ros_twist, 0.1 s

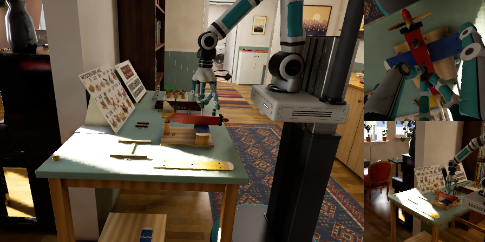R 410 39 172, 1 1 -100, 97 26 1, 12, tips 0 -13 146, 92 -30 144, 8 11 147, -8 12 146, -89 -29 145. Base. Camera 514 1087 455, -1 -94 -34, -100 0 4

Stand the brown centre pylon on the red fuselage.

twist: {linear: {x: 0.005, y: -0.006, z: 0.004}, angular: {x: 0.16, y: 0.09, z: 0.00}}
gripper: {position: 0.000}
thumb: {thumb_x: 0.000, thumb_y: 0.000, thumb_z: 0.000}
index: {index_x: 0.000, index_y: 0.000, index_z: 0.000}
middle: {middle_x: 0.000, middle_y: 0.000, middle_z: 0.000}
ring: {ring_x: 0.000, ring_y: 0.000, ring_z: 0.000}
little: {little_x: 0.000, little_y: 0.000, little_z: 0.000}
cmd_vel: {linear: {x: 0.000, y: 0.000}, angular: {z: 0.00}}
